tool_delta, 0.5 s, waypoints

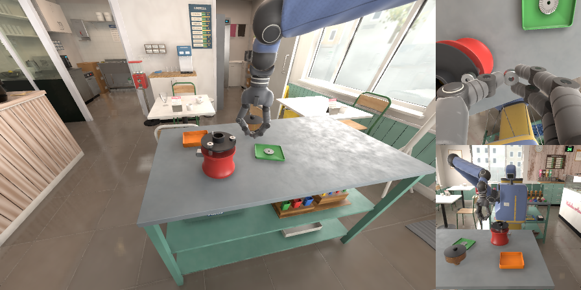R 138 292 521, -1 100 0, 96 1 -29, 12, tips 0 -17 176, 15 19 178, -15 15 177. Camera 1336, 0 57 82, 100 0 0

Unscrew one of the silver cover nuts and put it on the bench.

R498542605499500605488t500513495i500488496m500492497
